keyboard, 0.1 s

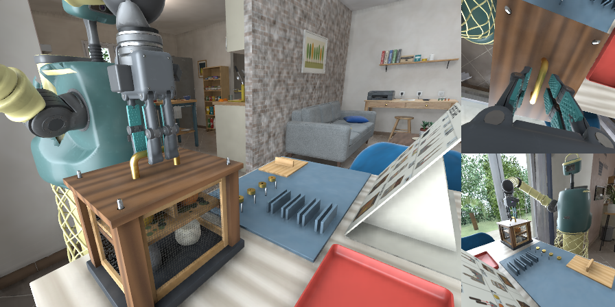R -132 96 361, 1 100 -1, 76 -1 -66, 36. Base. Camera 328, -1 29 96, 100 3 0

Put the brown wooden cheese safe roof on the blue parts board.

> x36
